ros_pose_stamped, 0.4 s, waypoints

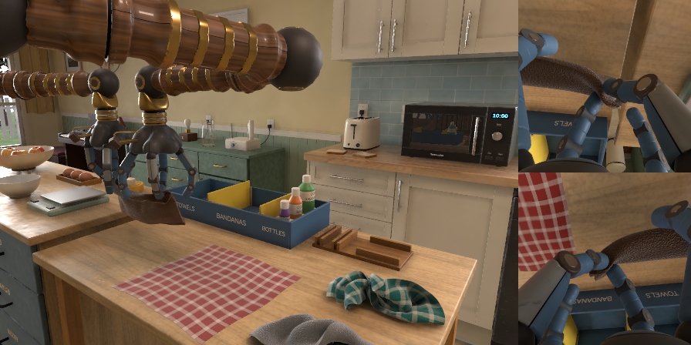R 519 35 164, 0 0 -100, 78 62 0, 3, tips 0 -6 177, 85 0 179, 0 17 178, -69 0 179. L 516 251 163, 0 0 -100, -80 61 0, 4, tips 0 10 177, 85 0 179, 0 -14 176, -59 1 179. Base. Camera -69 -758 437, 77 60 -23, 62 -79 0
right_pose: {position: {x: 0.5189, y: 0.0345, z: 0.1643}, orientation: {x: 0.433, y: 0.901, z: 0.001, w: 0.001}}
right_gripper: {position: 0.0034}
right_thumb: {thumb_x: 0.0000, thumb_y: -0.0065, thumb_z: 0.1772}
right_index: {index_x: 0.0847, index_y: -0.0003, index_z: 0.1789}
right_middle: {middle_x: 0.0004, middle_y: 0.0165, middle_z: 0.1778}
right_ring: {ring_x: -0.0692, ring_y: 0.0001, ring_z: 0.1790}
left_pose: {position: {x: 0.5162, y: 0.2511, z: 0.1632}, orientation: {x: -0.444, y: 0.896, z: 0.000, w: 0.002}}
left_gripper: {position: 0.0043}
left_thumb: {thumb_x: 0.0000, thumb_y: 0.0103, thumb_z: 0.1769}
left_index: {index_x: 0.0845, index_y: 0.0000, index_z: 0.1790}
left_middle: {middle_x: -0.0003, middle_y: -0.0136, middle_z: 0.1763}
left_ring: {ring_x: -0.0591, ring_y: 0.0006, ring_z: 0.1792}
base: {forward: 0.0000, left: 0.0000, turn_left: 0.000}

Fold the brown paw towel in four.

right_pose: {position: {x: 0.5157, y: 0.0336, z: 0.1565}, orientation: {x: 0.433, y: 0.901, z: 0.001, w: 0.001}}
right_gripper: {position: 0.0000}
right_thumb: {thumb_x: 0.0000, thumb_y: 0.0044, thumb_z: 0.1702}
right_index: {index_x: 0.0851, index_y: -0.0003, index_z: 0.1788}
right_middle: {middle_x: 0.0002, middle_y: 0.0027, middle_z: 0.1700}
right_ring: {ring_x: -0.0702, ring_y: 0.0001, ring_z: 0.1789}
left_pose: {position: {x: 0.5133, y: 0.2498, z: 0.1558}, orientation: {x: -0.444, y: 0.896, z: 0.000, w: 0.002}}
left_gripper: {position: 0.0000}
left_thumb: {thumb_x: 0.0000, thumb_y: 0.0025, thumb_z: 0.1730}
left_index: {index_x: 0.0849, index_y: 0.0000, index_z: 0.1790}
left_middle: {middle_x: -0.0004, middle_y: -0.0009, middle_z: 0.1691}
left_ring: {ring_x: -0.0593, ring_y: 0.0010, ring_z: 0.1787}
base: {forward: 0.0000, left: -0.0001, turn_left: 0.000}
